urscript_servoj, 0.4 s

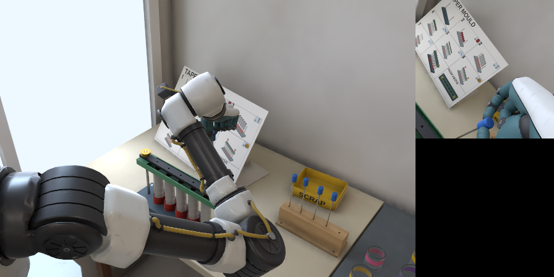R joints 14 53 122 32 -94 47, 455 -431 1121, 6 -1 -100, 89 -45 6, 3, tips 18 34 106, 18 58 108, 6 45 63, -10 43 56, -22 42 51. Torso joints 431. Base. Camera -426 -314 1729, 82 -10 -56, -11 -99 1
servoj([0.2402, 0.9318, 2.1355, 0.5663, -1.6404, 0.8185])
rq_move(247)
set_thumb([0.018, 0.034, 0.106])
set_index([0.018, 0.058, 0.108])
set_middle([0.006, 0.045, 0.063])
set_ring([-0.010, 0.043, 0.056])
set_little([-0.022, 0.042, 0.051])
set_torso([0.431])
set_base([0.000, 0.000, 0.0000])

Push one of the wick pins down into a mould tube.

servoj([0.2288, 0.9114, 2.1451, 0.5502, -1.6387, 0.8091])
rq_move(255)
set_thumb([0.018, 0.038, 0.103])
set_index([0.019, 0.054, 0.105])
set_ring([-0.011, 0.044, 0.055])
